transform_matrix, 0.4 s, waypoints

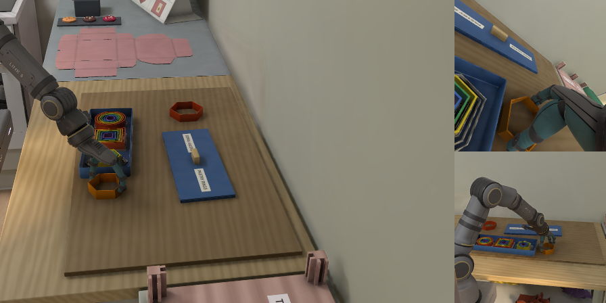R 465 -285 895, 0 0 -100, 84 -55 0, 73, tips 13 -4 105, 17 83 106, 3 80 105. Base. Camera 526 -1476 1661, 16 85 -50, 99 -17 3
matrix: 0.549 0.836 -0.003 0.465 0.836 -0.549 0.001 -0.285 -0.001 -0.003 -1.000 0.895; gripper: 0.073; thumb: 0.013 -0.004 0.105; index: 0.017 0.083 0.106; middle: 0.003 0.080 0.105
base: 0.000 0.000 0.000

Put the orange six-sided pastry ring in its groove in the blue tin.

matrix: 0.542 0.840 -0.004 0.465 0.840 -0.542 0.000 -0.279 -0.002 -0.003 -1.000 0.931; gripper: 0.058; thumb: 0.013 0.007 0.106; index: 0.017 0.080 0.107; middle: 0.003 0.076 0.105
